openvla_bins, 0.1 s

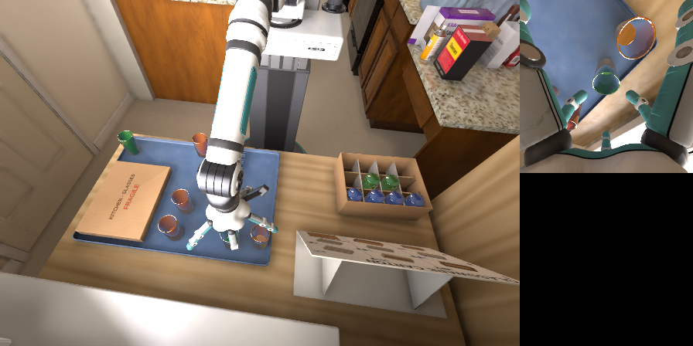R -77 148 652, -1 56 83, -41 75 -52, 158, tips 0 -118 127, 111 -36 129, 25 35 147, -69 95 129, -41 -13 147. Base. Camera 1552, 2 -56 -83

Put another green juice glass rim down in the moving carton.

128 132 134 128 128 128 255 128 128 128 128 128 128 128 128 128 128 128 128 128 128 128 128 128 128
